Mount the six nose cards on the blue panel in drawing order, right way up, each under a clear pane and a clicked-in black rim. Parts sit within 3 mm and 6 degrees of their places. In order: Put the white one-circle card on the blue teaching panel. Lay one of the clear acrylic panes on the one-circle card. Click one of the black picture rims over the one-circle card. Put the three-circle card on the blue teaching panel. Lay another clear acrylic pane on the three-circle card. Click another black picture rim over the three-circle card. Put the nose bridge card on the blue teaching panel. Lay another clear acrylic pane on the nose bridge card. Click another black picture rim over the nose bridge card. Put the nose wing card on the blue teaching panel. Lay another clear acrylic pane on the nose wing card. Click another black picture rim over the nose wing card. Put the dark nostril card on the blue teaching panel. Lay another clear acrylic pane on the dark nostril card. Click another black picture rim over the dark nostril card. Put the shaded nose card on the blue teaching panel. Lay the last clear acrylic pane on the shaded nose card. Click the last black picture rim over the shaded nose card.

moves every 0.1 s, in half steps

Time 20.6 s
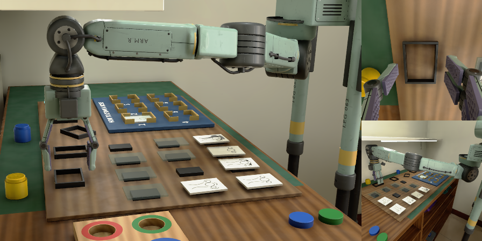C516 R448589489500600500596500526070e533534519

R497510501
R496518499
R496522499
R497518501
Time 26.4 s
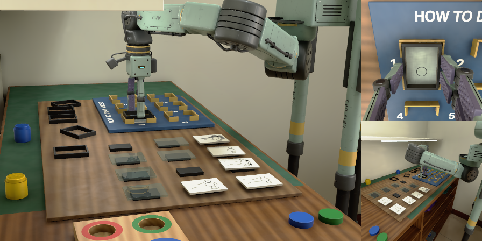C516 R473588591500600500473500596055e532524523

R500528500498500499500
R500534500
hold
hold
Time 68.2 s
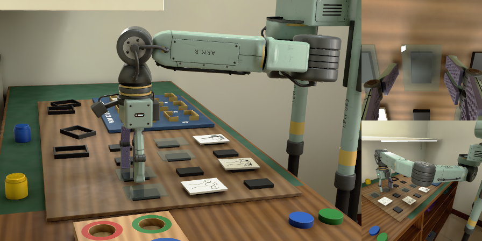C516 R480593494500600499472501596070e569538508

hold
hold
hold
R501500498
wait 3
R502500501500500500481
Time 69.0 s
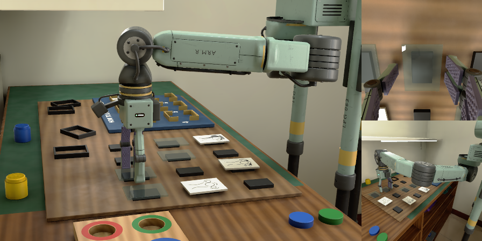C516 R480593494500600499472501596070e569538508

hold
R500500500
hold
hold
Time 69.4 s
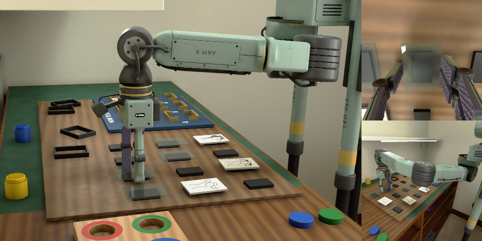C516 R480593494500600499472501596055e569538508

hold
R500500500500500500494
hold
R499490504
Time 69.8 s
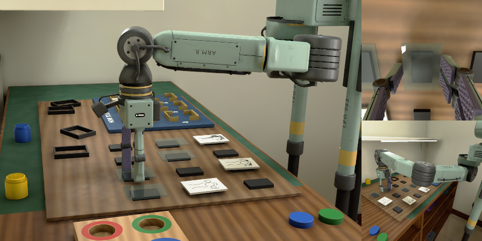C516 R480593494500600500472501596055e569538508

R498474511
R494468537
R489476574502500501500
R484486603504500501500
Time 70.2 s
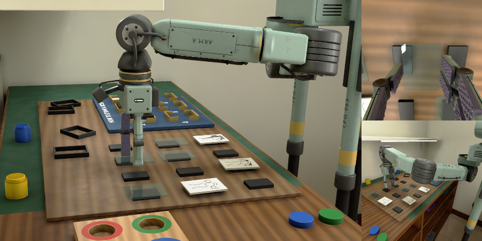C516 R479588505499600500472500596055e569535509

R483492611
R484496614504500501500
R484496614506500502500
R483496611506500502500
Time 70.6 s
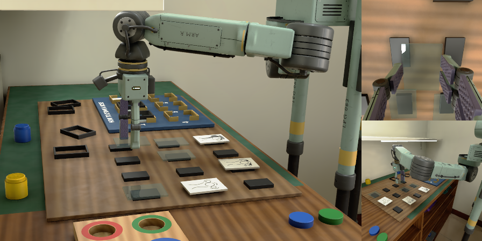C516 R475587529499600503472497596055e565533510

R482496616506500502500
R482496613504500501500
R484496614504500501500e450500510
R482494613504500501500
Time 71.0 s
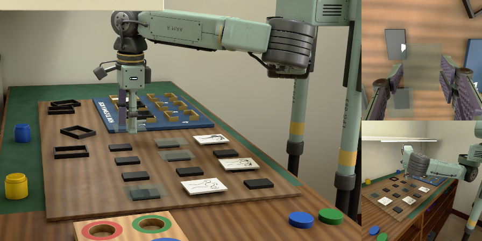C516 R471586553498600505472494596055e556532511

R484494614506500502500
R483494611
R483496611504500501500
R482496613504500501500
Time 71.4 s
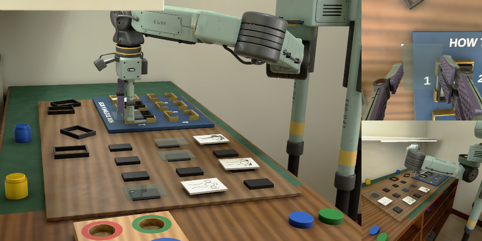C516 R467585577498600508472492596055e542529516

R482498616506500502500
R484498614
R482496616506500502500
R482496613
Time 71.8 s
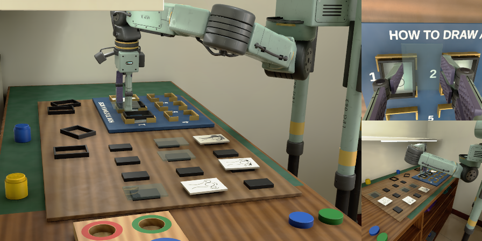C516 R464584602497599511472488595055e527527525

R484496614505500503500
R485496613e431498560
R483494611504500501500
R482496613504500501500
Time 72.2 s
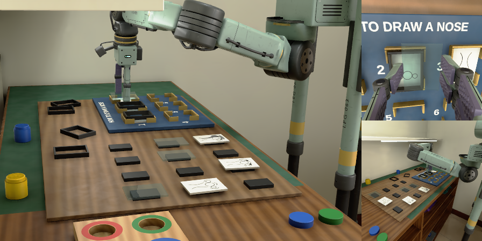C516 R460583625497599513472486595055e511526538

R483500611506500502500
R486506596
R489514570
R494514542
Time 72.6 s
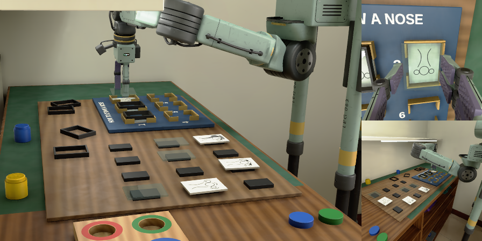C516 R457585644496599515472484595055e501525552

R498508518
hold
hold
hold
hold
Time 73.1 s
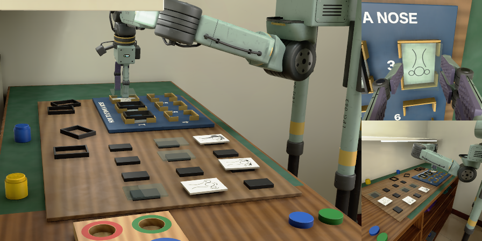C516 R457586645496599516472484595055e500526554

R503504499
R506508499
R504514498
R503516499
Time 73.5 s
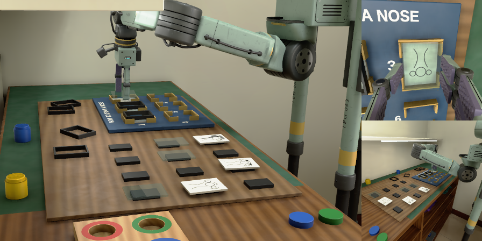C516 R458588644495599516472484595055e500526553

R502516501
R500512500
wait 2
R500500500
hold
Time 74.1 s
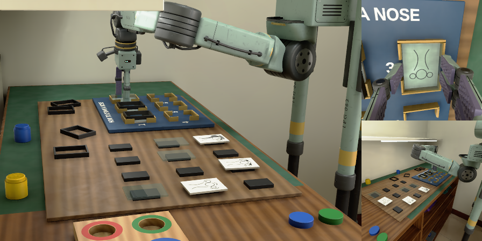C516 R458590645496599516472484595055e499527553

R500500500499500502535
hold
hold
hold
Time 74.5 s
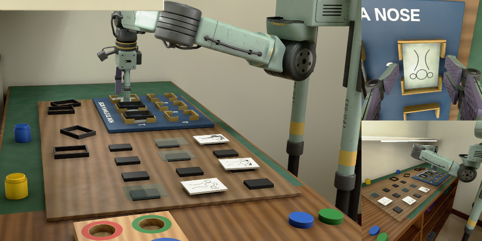C516 R458590645495599515472484595072e499527553

hold
hold
hold
hold
R500498500
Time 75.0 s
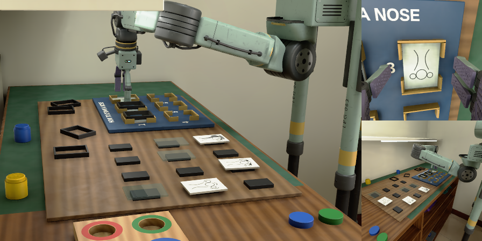C516 R458590645495599515472484595090e499527553

R498482499500502500500
R492468497500508500500
R470472494496528499500
R445488492492550497500
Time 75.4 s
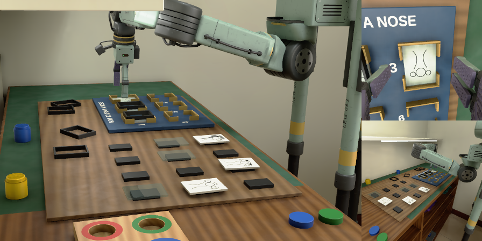C516 R455585644496599515481485597090e499526555

R430504489491562499500
R427512487490566501500
R425510486491568503500
R426508489491568503500
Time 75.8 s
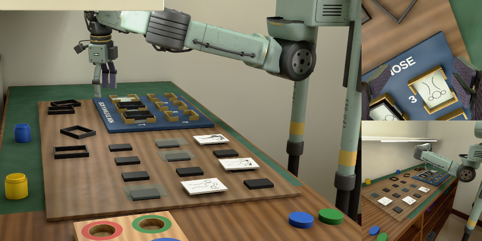C516 R440587641503600508527491596090e493531564

R425510486492568504500
R422514486491568506500
R420512487493564507500
R420506487494558508500
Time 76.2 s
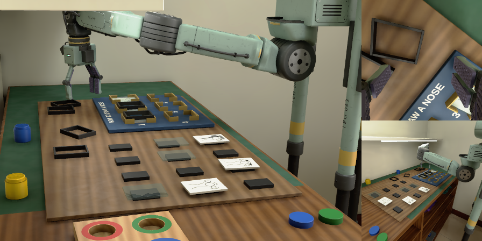C516 R424589639503600502569497572090e488535576

R431504488496536507500
R448504492497518505500
R473504497
R491502499
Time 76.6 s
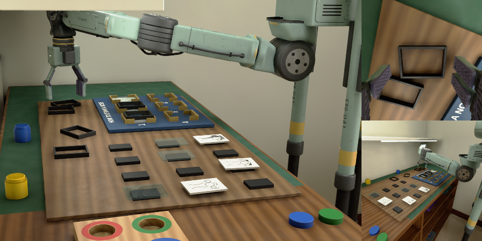C516 R413590637500600499581500559090e486536584

hold
hold
R499508504502500501500
R498518506
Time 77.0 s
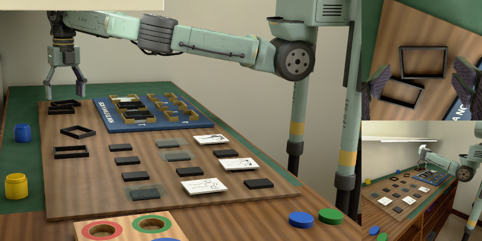C516 R413590637500600500581501559090e486536584

R499522504
R501518503
R500510500
hold
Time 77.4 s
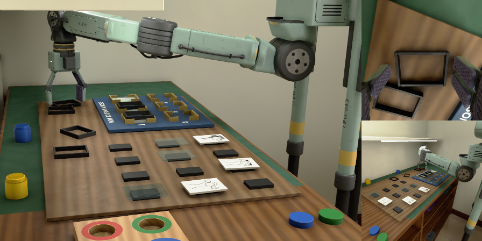C516 R413594637499600500581501559090e486538584

hold
hold
R500500500500498500476
hold
hold
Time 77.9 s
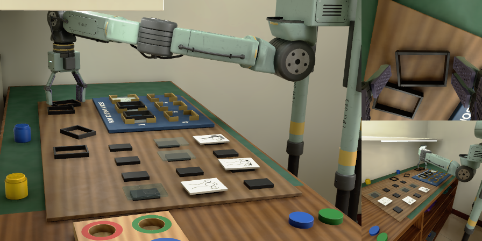C516 R413594637499600500580501559087e486538584

hold
hold
hold
hold
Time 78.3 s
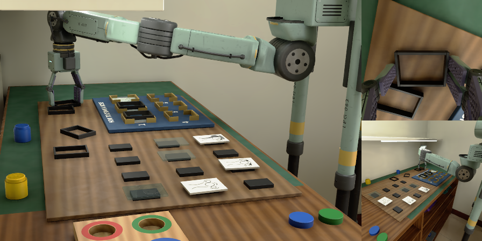C516 R413594637499600500580501559075e486538584

hold
hold
hold
R502492501
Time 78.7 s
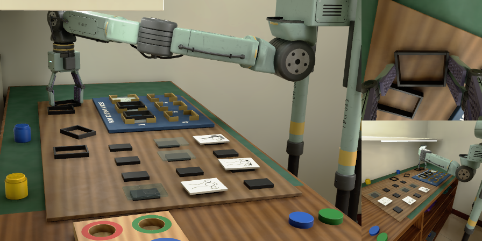C516 R413594637499600500580501559075e486538584

R504476501500502500500
R524468504500506500500
R557474509501514498500
R582484514501520498500
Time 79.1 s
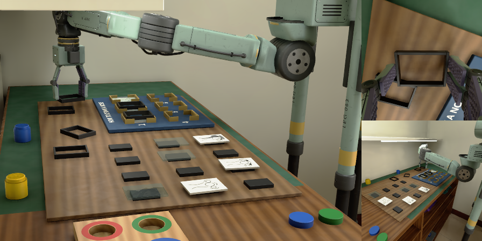C516 R419589638499600500583501555075e487535579

R594486518501524498500
R600488519499526497500
R602490520499526497500
R599492518499524497500
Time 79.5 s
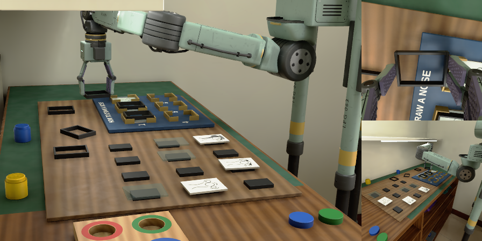C516 R439586642499600500592501540075e491532568

R594488518501522498500
R581492516501516498500
R560502511
R536508507499504497500
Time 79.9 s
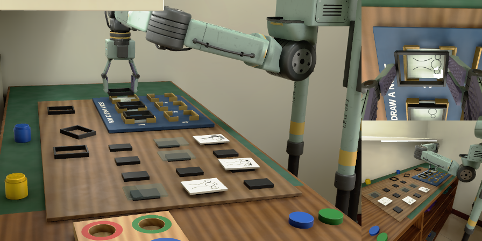C516 R456585645499600500596501529075e494530563

R515506503
hold
hold
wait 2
R500502500
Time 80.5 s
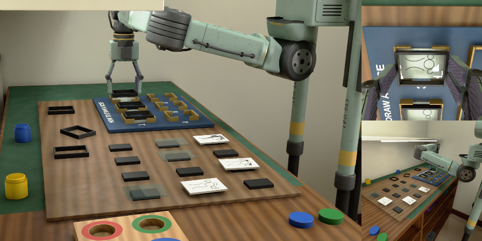C516 R458586646500600500596500528075e494530563

R499506497
R499512497
R500514500
R502514501
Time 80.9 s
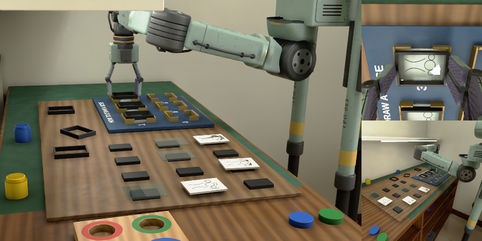C516 R457588645500600500596500528075e494531562

R502516501
R500522500
R500532500e496520499
R500532500e496520499
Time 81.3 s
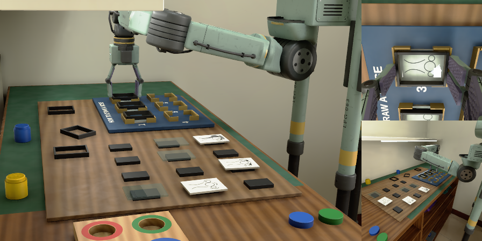C516 R458589645499600500596501528075e493532562

Re497520498
R500530500
hold
R500526500
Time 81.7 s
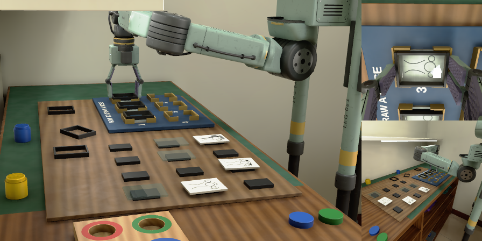C516 R458589645500600501596500528075e493533562

R500512500
R500498500498502499500
R500494500
hold
hold
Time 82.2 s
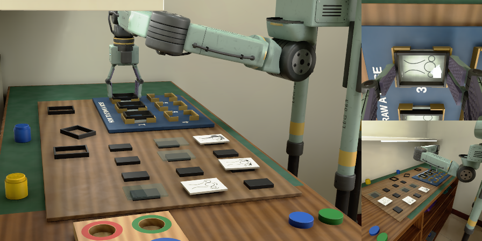C516 R458589645500600501596500528075e493533562

R500494500498502499510
hold
hold
hold
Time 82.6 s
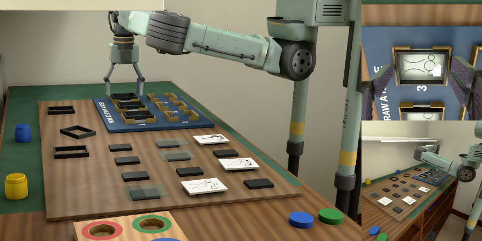C516 R458588645500600500596500527085e493532563

R501492498498498499500
R504474491
R512468467499490502500
R522476431499480502500
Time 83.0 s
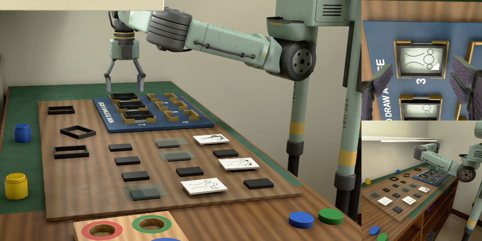C516 R459584642500600499595500531085e495530560

R530488405500472500500
R536496392499468497500
R536498392499468497500
R538498390500468500500
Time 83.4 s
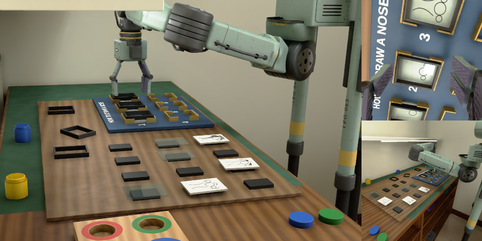C516 R466582621500600499586500550085e507528542

R538500390500468500500
R538500390498468499500
R535500394498468499500
R534498393498468499500
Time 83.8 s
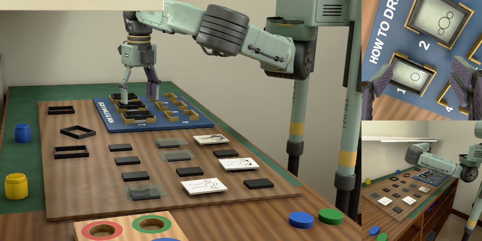C516 R474582598500600499572501569085e526527525

R536498389498468499500
R538500390499468497500e597514449
R536500392500468500500
R536500392500468500500
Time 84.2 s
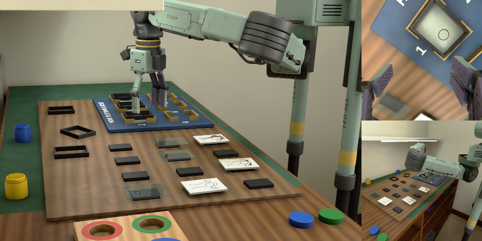C516 R482582575500600500554500584085e547530514

R536500392498468499500
R536500392498468499500
R535498391498468499500
R535498391498468499500
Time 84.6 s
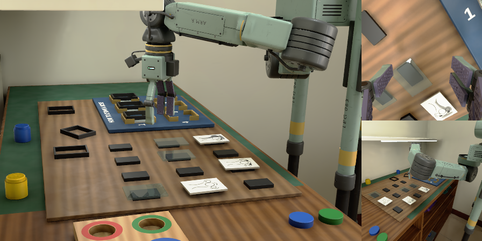C516 R489582552500600500533500595085e568532510

R535498394498470499500
R536500392500468500500
R536500392500468500500
R536500392498468499500
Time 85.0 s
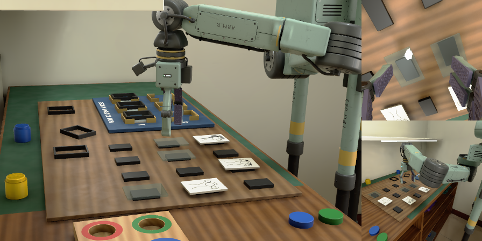C516 R497582529500600500510500600085e584533510

R536498392497468501500
R535498394497468501500
R535498394498470499500
R535500391498470499500
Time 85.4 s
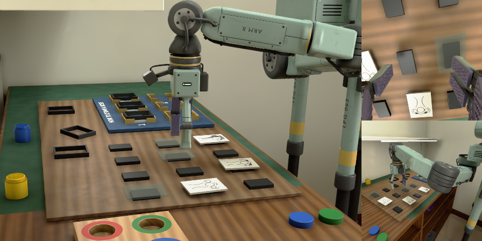C516 R505581506501600500487500599085e594534511

R535506394499470502500
R534514395499474502500e514518500
R530524412498482499500
R519530440498490499500
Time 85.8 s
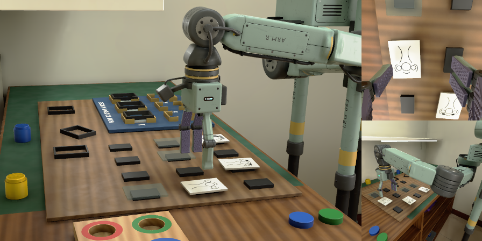C516 R512584485500600500469500595085e597537511

R510524468
R504512486
hold
hold
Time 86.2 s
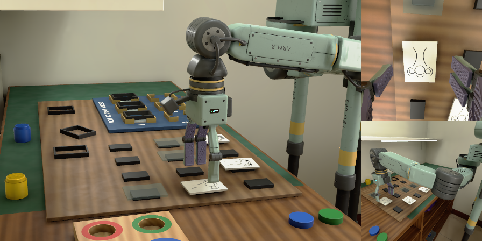C516 R514587481500600500467501594085e598538511

hold
hold
R499514497500500500485
R501526496
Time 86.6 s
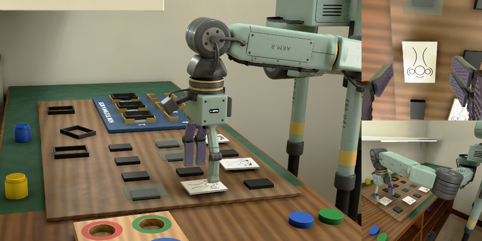C516 R514588481500600499467501594085e598539511

R501532496502500501500
R501526498
R500516500
hold
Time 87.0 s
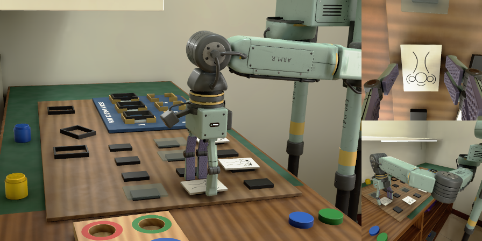C516 R514593480500600500467500594070e598542511

R500500500
hold
R500500500500500500481
hold
hold
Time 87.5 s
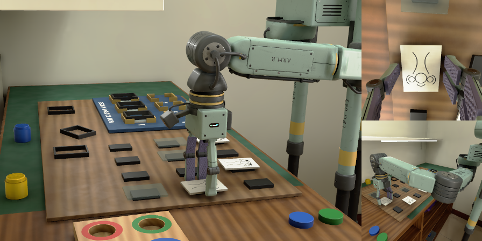C516 R514593480500600500467500594063e598542511

hold
hold
hold
R500496500500500500494
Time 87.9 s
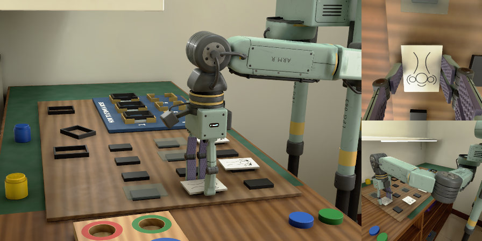C516 R514593480500600500467500594055e598542511

R500480500
R499460504
R498450532
R495452564504502501500
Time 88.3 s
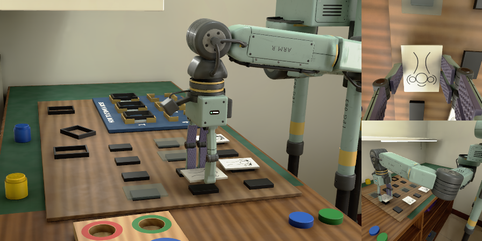C516 R514587483500600500467500594055e598538512

R493470589
R490490604506502502500
R489500613506502502500
R489500613508502503500
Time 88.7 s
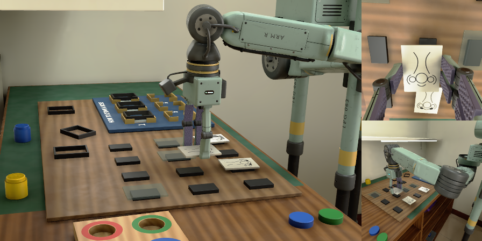C516 R512583503499600502469497595055e601536513

R489500613508502503500
R490500611509500501500
R489500613507500500500
R489502613506502502500
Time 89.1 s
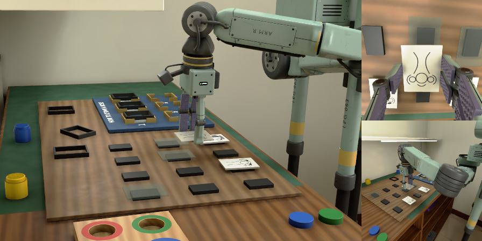C516 R509583527498600507469493595055e600534513

R489502613506502502500e471498493
R490500611508502503500e467500492
R489500613509502501500
R489500610508502503500
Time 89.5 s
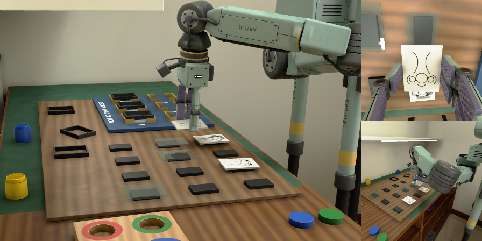C516 R507583551497599511471489595055e593533511

R487500612506502502500
R489500613506502502500
R489500613506502502500
R489500613508502503500
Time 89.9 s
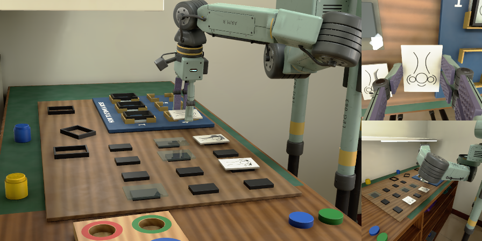C516 R505583574496599514472485595055e579528510

R487502612508502503500
R489506606
R493512582504500501500
R495514557504500501500
